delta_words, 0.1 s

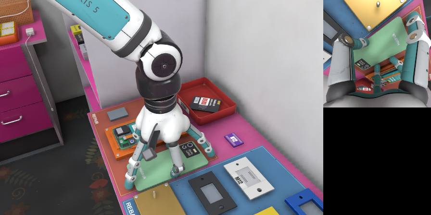R -22 471 420, 0 100 0, -40 0 92, 71, tips 0 -43 145, 94 -30 143, 25 36 146, -25 36 146, -93 -30 143. Base. Camera 491, -4 62 79, 100 7 0

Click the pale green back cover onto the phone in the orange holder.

R up 2 close 14t500506498i500500500m499495499r502495498l500500500
